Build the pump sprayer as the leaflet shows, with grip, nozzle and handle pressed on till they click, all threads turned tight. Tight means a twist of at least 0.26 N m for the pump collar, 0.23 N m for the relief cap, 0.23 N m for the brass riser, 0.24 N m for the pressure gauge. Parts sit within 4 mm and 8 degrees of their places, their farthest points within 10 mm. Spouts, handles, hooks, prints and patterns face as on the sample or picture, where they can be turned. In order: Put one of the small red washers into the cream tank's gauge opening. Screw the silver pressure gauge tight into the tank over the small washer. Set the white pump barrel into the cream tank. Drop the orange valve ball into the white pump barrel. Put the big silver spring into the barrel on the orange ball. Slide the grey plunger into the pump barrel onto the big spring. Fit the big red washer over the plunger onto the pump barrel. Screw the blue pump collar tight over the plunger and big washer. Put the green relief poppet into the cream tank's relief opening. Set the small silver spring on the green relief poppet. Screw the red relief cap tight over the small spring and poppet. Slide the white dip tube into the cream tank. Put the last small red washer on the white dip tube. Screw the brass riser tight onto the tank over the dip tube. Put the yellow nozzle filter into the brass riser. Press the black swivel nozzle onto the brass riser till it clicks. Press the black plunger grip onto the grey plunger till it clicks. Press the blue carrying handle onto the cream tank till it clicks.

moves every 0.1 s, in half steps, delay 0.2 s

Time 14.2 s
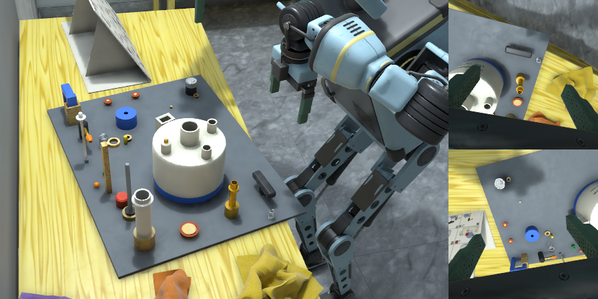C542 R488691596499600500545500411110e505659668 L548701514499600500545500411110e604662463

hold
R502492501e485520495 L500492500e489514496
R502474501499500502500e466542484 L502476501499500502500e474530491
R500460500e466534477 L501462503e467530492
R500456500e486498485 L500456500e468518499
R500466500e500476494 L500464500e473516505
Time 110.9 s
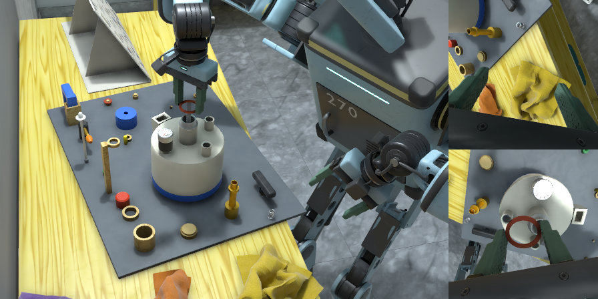C542 R493705515499600499416500554045e484654593 L568724465453585524575553460090e656689407

R499572510
R500562500
R500544498
R500520500
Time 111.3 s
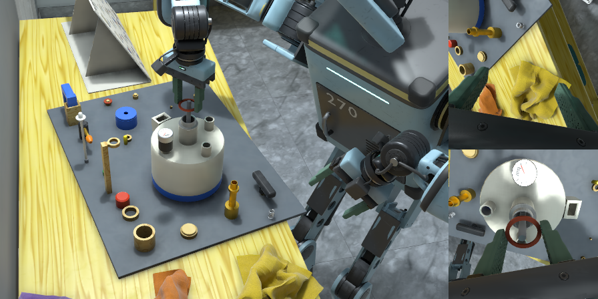C542 R492715524500600499415500553045e482663601 L568724465453585524575553460090e656689407

R500506500
hold
hold
R500500500502500500500
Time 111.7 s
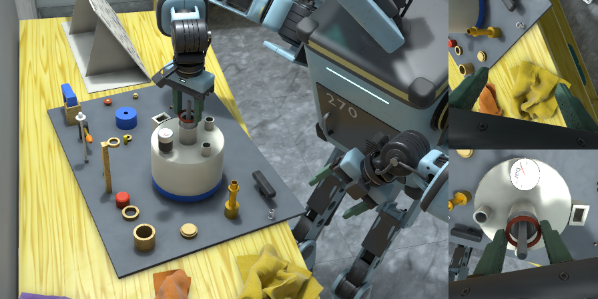C542 R492721524500600499415500553045e481665601 L568724465453585524575553460090e656689407

R500500500513500493500
R500502498524500486500e494486457
R498504496528500485500
R498502498526500485500
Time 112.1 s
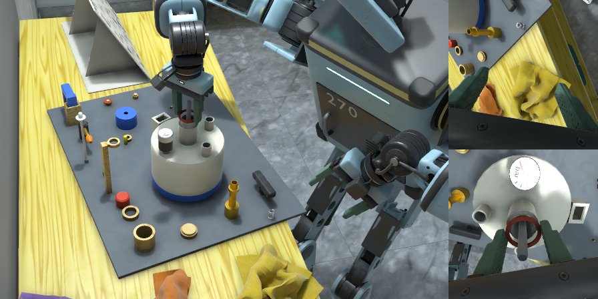C542 R492721524503600506415500553045e481664599 L568724465453585524575553460090e656689407

R500506500515500489500
R500510502
R502508504496500504500
R504504504491500507500
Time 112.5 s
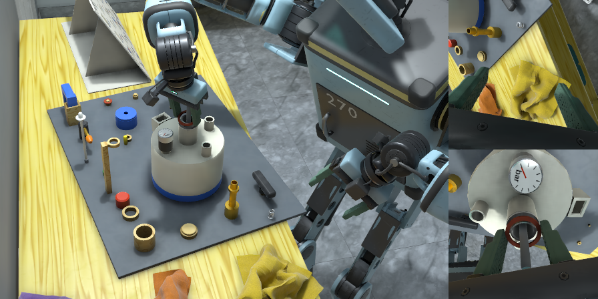C542 R492723523512597521415499553045e480663589 L568724465453585524575553460090e656689406

R504502504483500512500
R502504502474500515500e507504549
R500508500478500514500
R498510498487500509500
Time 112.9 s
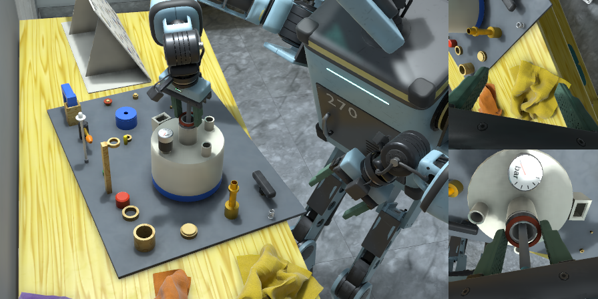C542 R492724524505599511415499553045e480664594 L568724465453585524575553460090e656689406

R498512496491500505500
hold
R500502500
hold
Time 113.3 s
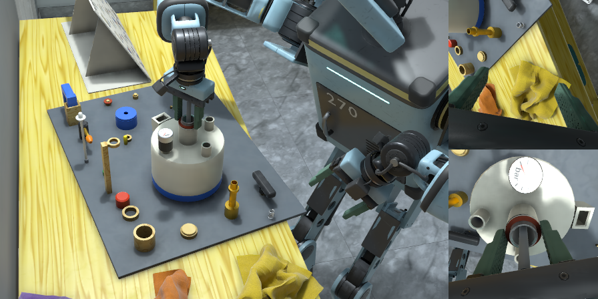C542 R492726523499600501416499554045e481665600 L568724465453585524575553460090e656689407

hold
R500500500500500500510
R500500500500500500508
hold
hold
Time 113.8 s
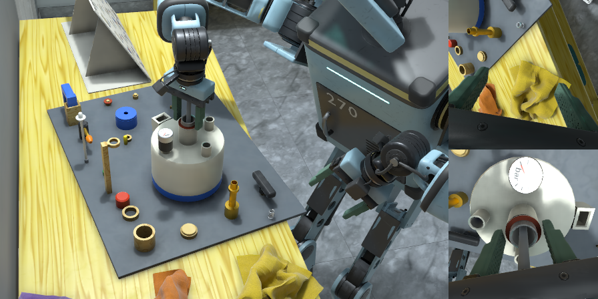C542 R492726523499600501416499553055e481665600 L568724465453585524575553460090e656689407

hold
R500484500
R500464500
R496438504500498500500
R491420509500492500523
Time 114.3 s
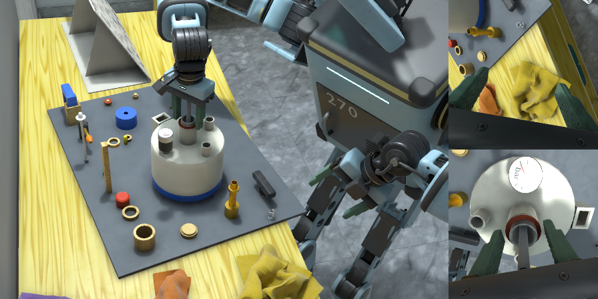C542 R492725524499600501416499554053e481665600 L568724465453585524575553460090e656689407

R475422528500480500500e513486529
R459438548500464500500e515500548
R447478563500454500500e512526560
R441518570500448500500e512546563
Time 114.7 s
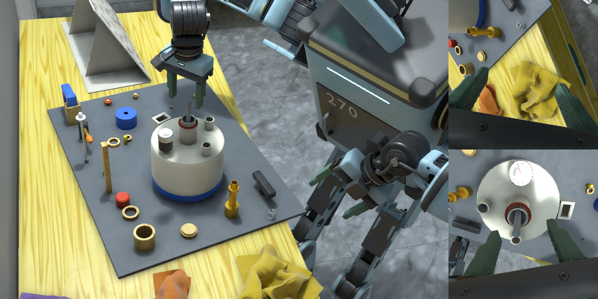C542 R489709526499600500412499547069e483661603 L568724465453585524575553460090e656689407

R438542572500446500500e514554562
R441550568500448500500e516552556
R441550566500450500500
R443554567500450500500
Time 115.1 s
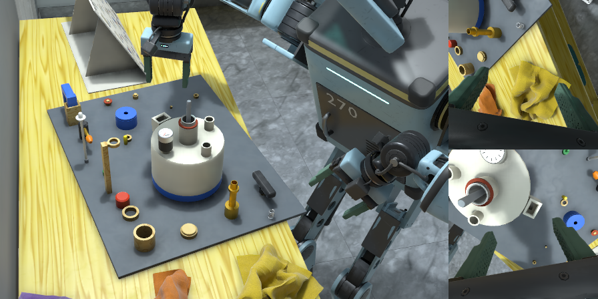C542 R476710541499600500401499511076e486670617 L568724465453585524575553460090e656689407

R445558565500450500500
R445560563500452502500
R448564559500454502500
R450568557500456500500
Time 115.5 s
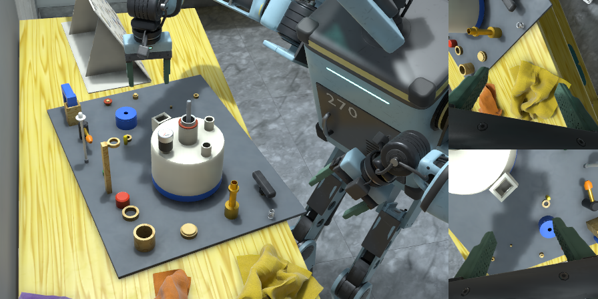C542 R464722556500600499404499473076e491681628 L568724465453585524575553460090e656689407

R454574554500460500500
R459578550500462502500
R466584541500468502500
R475588532500476500500
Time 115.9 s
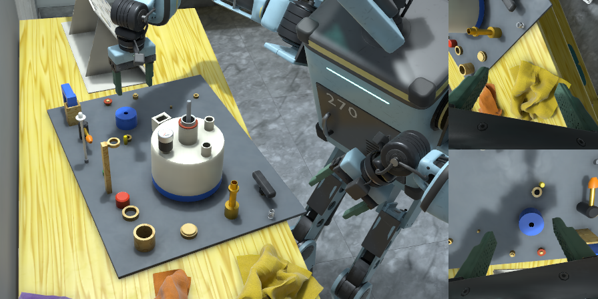C542 R452737569500600499418499443076e495687634 L568724465453585524575553460090e656689407

R486574517500486500500
R493552507
R498528502
hold
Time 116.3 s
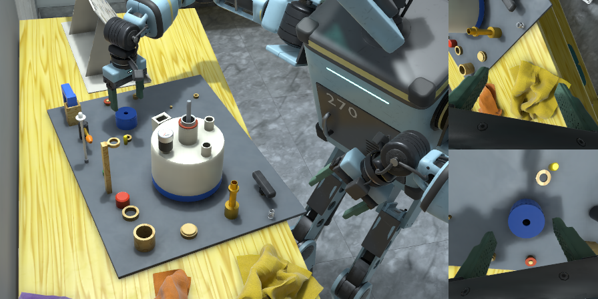C542 R447755576500600499430499429076e496689635 L568724465453585524575553460090e656689407

hold
hold
hold
R496520498502500500500
R492540497502498502500
